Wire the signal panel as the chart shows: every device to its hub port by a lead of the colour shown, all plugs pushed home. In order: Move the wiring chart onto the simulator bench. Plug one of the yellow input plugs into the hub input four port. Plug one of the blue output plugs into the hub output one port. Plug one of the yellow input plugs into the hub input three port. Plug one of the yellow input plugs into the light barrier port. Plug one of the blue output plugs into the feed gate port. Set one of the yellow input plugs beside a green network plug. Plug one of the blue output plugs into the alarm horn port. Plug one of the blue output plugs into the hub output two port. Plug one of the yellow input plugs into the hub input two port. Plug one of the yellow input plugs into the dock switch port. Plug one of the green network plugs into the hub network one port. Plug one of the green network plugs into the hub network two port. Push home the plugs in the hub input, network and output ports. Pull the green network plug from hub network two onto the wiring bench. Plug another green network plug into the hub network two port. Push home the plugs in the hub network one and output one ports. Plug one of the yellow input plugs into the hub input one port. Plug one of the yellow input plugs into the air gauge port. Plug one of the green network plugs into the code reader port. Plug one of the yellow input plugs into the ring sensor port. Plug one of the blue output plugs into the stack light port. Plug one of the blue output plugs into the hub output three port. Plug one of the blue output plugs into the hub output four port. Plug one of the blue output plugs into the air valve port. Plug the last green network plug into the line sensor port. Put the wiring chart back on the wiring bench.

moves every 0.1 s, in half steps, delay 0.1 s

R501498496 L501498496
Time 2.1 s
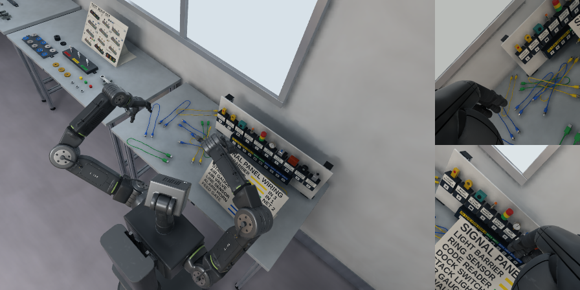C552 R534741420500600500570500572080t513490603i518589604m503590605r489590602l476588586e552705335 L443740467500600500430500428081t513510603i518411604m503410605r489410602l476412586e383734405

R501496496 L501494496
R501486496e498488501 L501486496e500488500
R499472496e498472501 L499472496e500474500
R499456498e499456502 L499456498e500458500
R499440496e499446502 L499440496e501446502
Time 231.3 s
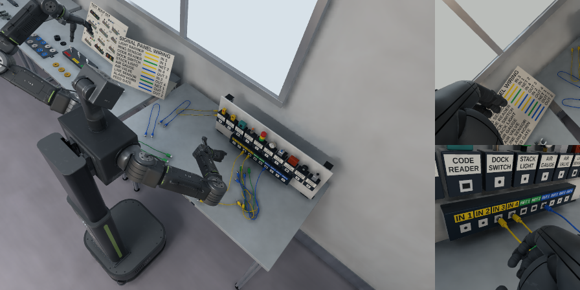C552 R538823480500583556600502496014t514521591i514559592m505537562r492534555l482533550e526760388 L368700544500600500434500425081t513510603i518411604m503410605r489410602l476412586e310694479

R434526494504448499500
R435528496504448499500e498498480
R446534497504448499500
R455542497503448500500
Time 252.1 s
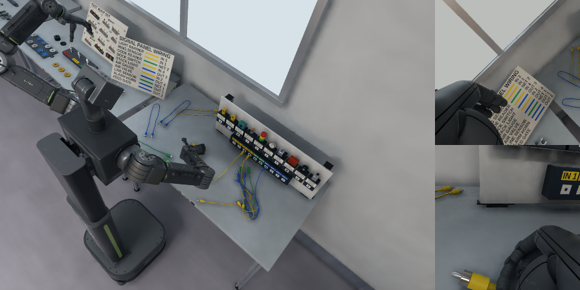C552 R512847507486581557595495531000t516532591i517541592m505537562r492534556l482533550e516775413 L368700544500600500434500425081t513510603i518411604m503410605r489410602l476412586e311694479

Rt499504498i501495497m500500499r500500499l500500499
Rt499507495i501492494m500500497r500500498l500500498
Rt500511494i502490492r500500497l501500498
Rm500500497l501501498
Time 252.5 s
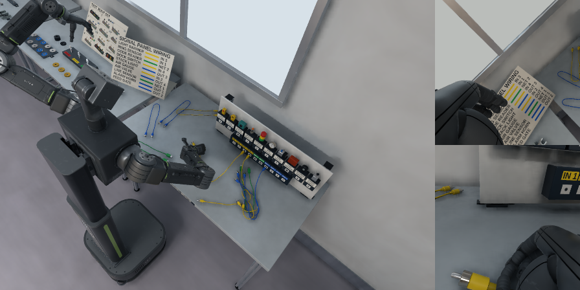C552 R512847507486581557595495531000t516532590i516540591m505537560r492534554l482533549e516775413 L368700544500600500434500425081t513510603i518411604m503410605r489410602l476412586e311694479

Rm500500497r500500498l501501498
Rr500500498l500500498
Rm500500498l500500499
Rt499505497i501498497m500500501r499500500
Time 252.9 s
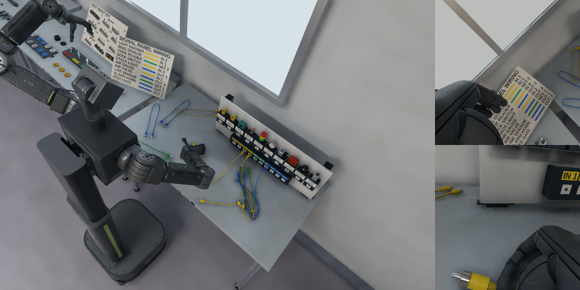C552 R512847507486581557595495532000t516532590i517540591m505537557r492534552l482533546e516775414 L368700544500600500434500425081t513510603i518411604m503410605r489410602l476412586e311694479

Rt498496500i498510500m500500502r500500502l500500501
Rt498489501i498517501m500500505l500500503
Rt498487502i497516501
Rt497487503m500500503r500500502l500500502
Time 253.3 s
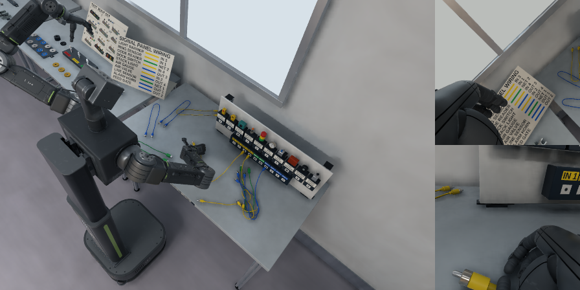C552 R513847507486581557595494531004t516528589i515552591m505537560r492533553l482533548e516775414 L368700544500600500434500425081t513510603i518411604m503410605r489410602l476412586e311694479

Rt497490501l500500503
Rt497492501
Rt497493500r500500501l500499502
Rt497494501
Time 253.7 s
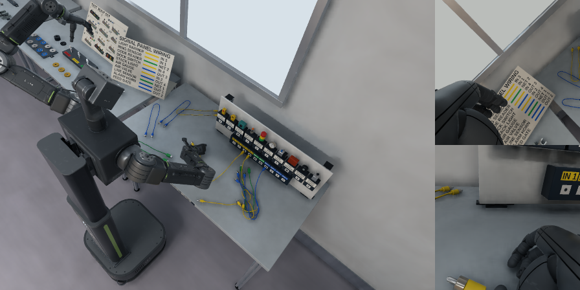C552 R513847507486581557595495531014t515520590i514558591m505537562r492533555l482533551e516775413 L368700544500600500434500425081t513510603i518411604m503410605r489410602l476412586e311694479

Rt497495501
Rt496497501
Rl500500499
Rt496498501
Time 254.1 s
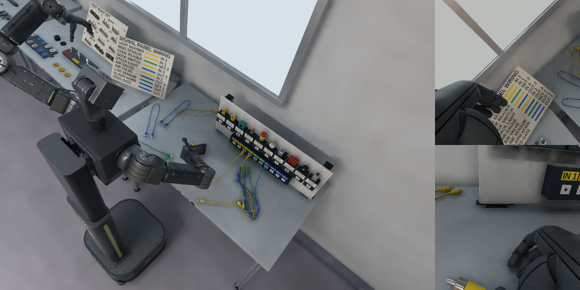C552 R513847507486581557595495531016t515518589i514558591m505537562r492533555l482532551e516775413 L368700544500600500434500425081t513510603i518411604m503410605r489410602l476412586e311694479

hold
Rt496499501
hold
R499498496
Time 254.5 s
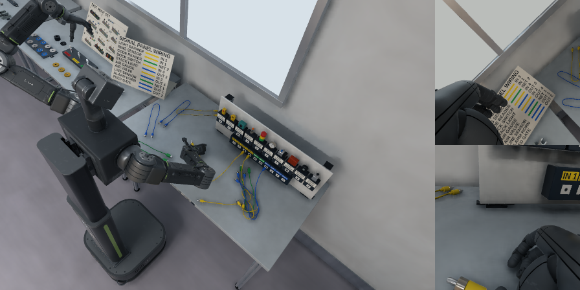C552 R513847507486581557595495531015t515519590i514558591m505537562r492533555l482532551e516775413 L368700544500600500434500425081t513510603i518411604m503410605r489410602l476412586e311694479

R500480494500502503500t496499501
R502462485498506504500e519476486
R513456451498510507500t497500500e530468458
R519460425499512508500t501501500e534466438
